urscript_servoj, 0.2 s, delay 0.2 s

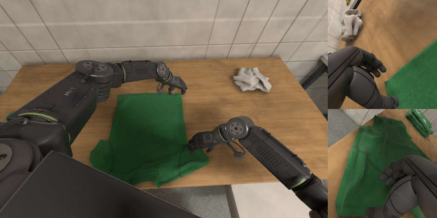R joints 38 29 -65 94 79 -69 -64, 386 -25 852, 0 0 -100, -39 92 0, 51, tips 12 8 104, 18 71 105, 3 71 105, -11 72 102, -24 73 92. L joints 68 27 -100 48 121 -32 -66, 643 166 849, 14 6 -99, -46 89 -1, 46, tips 13 -10 104, 18 -69 105, 3 -69 105, -11 -70 102, -23 -71 92. Torso joints 815. Base. Head 22 55. Camera 122 28 1474, 53 21 -82, 37 -93 0
servoj([0.6596, 0.5109, -1.1349, 1.6476, 1.3732, -1.2073, -1.1154]) # right
rq_move(94) # right
set_thumb([0.012, 0.008, 0.104]) # right
set_index([0.018, 0.071, 0.105]) # right
set_middle([0.003, 0.071, 0.105]) # right
set_ring([-0.011, 0.072, 0.102]) # right
set_little([-0.024, 0.073, 0.092]) # right
servoj([1.1859, 0.4650, -1.7421, 0.8360, 2.1162, -0.5500, -1.1521]) # left
rq_move(109) # left
set_thumb([0.013, -0.010, 0.104]) # left
set_index([0.018, -0.069, 0.105]) # left
set_middle([0.003, -0.069, 0.105]) # left
set_ring([-0.011, -0.070, 0.102]) # left
set_little([-0.023, -0.071, 0.092]) # left
set_torso([0.815])
set_base([0.000, 0.000, 0.0000])
set_head([0.3823, 0.9604])

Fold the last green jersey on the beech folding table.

servoj([0.6583, 0.4985, -1.1405, 1.6330, 1.3680, -1.2033, -1.1255]) # right
rq_move(93) # right
set_ring([-0.011, 0.071, 0.102]) # right
servoj([1.1784, 0.4564, -1.7362, 0.8209, 2.1153, -0.5517, -1.1622]) # left
rq_move(111) # left
set_ring([-0.011, -0.069, 0.102]) # left
set_base([0.000, 0.000, -0.0002])
